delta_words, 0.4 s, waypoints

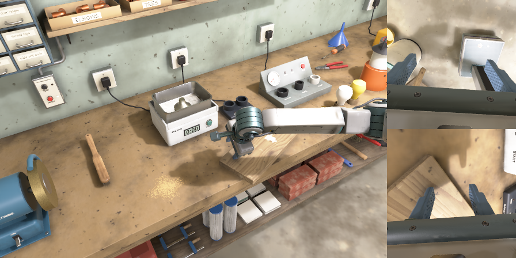R 93 652 661, -14 89 44, -27 -46 85, 54. L -172 396 -251, 0 100 0, 29 0 96, 110. Camera 703, -4 64 76, 100 6 0

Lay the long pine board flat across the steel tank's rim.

R right 2 down 5 near 30 ccw 5 open 1 L left 1 away 1
